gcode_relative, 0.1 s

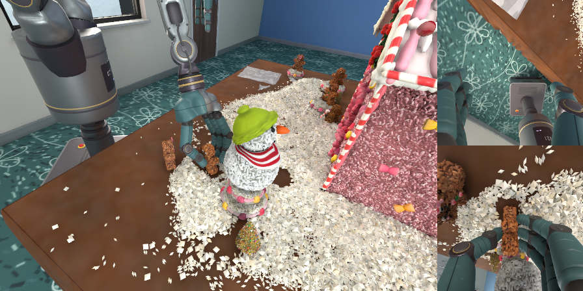R 619 -655 814, 20 -39 -90, 88 47 -1, 29, tips 0 -29 231, 37 27 234, 0 28 234, -37 28 234. L 715 266 1084, 0 0 -100, 0 -100 0, 202, tips 0 120 232, 37 -117 234, 0 -117 234, -37 -117 234. Camera 528 -1197 1307, 17 76 -62, 98 -17 6

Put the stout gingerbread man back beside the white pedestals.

T1 G91 G1 X0.0 Y0.0 Z0.0 A0.0 B0.0 C0.0 S30.8
T1 M100 (index) 0.0 1.5 0.0
T1 M100 (middle) 0.0 1.0 -0.4
T1 M100 (ring) 0.0 1.4 -0.1
